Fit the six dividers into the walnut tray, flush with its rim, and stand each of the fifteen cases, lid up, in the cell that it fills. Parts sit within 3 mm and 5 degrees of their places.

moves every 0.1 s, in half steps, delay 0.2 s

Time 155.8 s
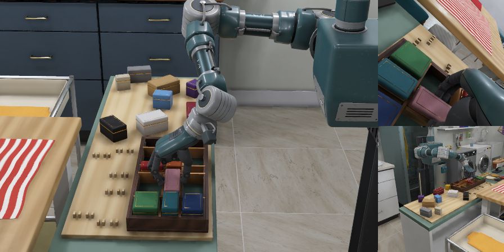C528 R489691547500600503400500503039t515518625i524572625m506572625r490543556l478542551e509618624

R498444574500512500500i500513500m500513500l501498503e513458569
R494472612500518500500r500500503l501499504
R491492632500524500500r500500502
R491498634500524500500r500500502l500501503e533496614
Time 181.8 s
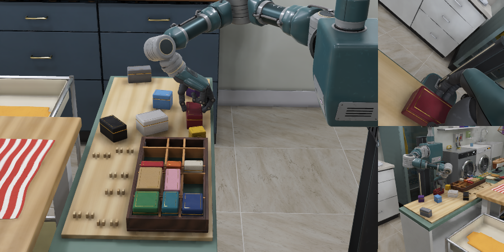C528 R506692646499600500600501503042t515515624i524572626m506572625r490540564l479539557e542627689

R501452496t501516498r500500497l500500498
R501420490
R501398476500502500500r500501497l500501498e493430490
R501418439e474424472
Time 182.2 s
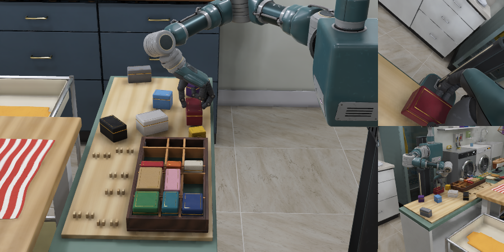C528 R506687646499600500600501503042t515515624i524572625m507572625r490540560l479540555e542626690

R501450400e452456452
R501482377501502499500r499501498l500501498e439484440
R499494370e436492431
R501500371500502500500e439496425
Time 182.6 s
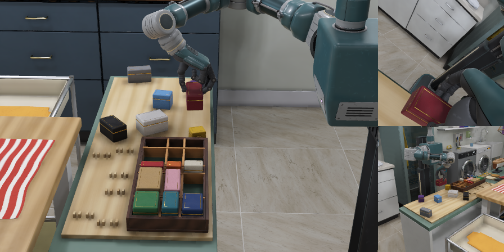C528 R505671634499600500600501503042t515515625i524572625m507572625r491541558l479541553e537614684

R501500371r500502499e441498420
R501500371497504500500e446500416
R501500368e448504407
R501500371e454504401
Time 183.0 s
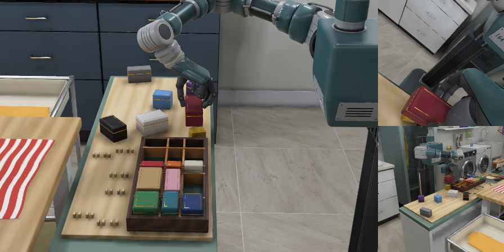C528 R505671607500600501600500502042t515515625i524572625m507572625r490542556l478542551e523612668

R501500371500502500500e461504397
R499500370e467518394
R499500370499502501500e474518390
R499502373e482514387
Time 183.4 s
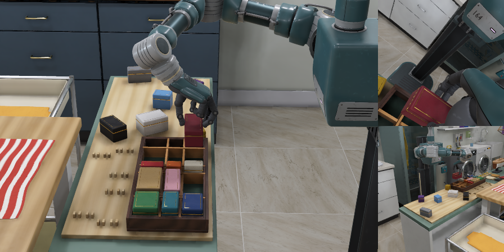C528 R504671579500600500600500500042t515515625i524572625m507572625r490543556l478542551e513612647

R499506381499502501500e491512390
R501526414
R501542453
R500532486
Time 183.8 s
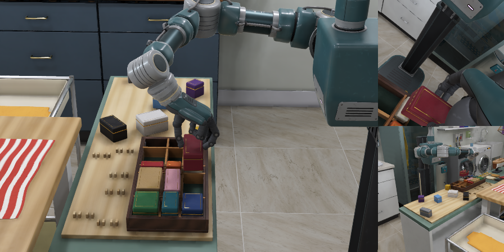C528 R504671553501600500600499498042t515515625i524572625m507572625r490543556l478542551e509616622

R501512499
hold
hold
hold
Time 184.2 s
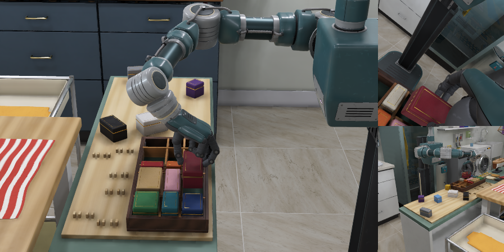C528 R504677547501600499600499498042t515515625i524572625m507572625r490543556l478542551e509620617

hold
R501508501497500503500
R503518503496502504500
R504522501
R503518500499500501500
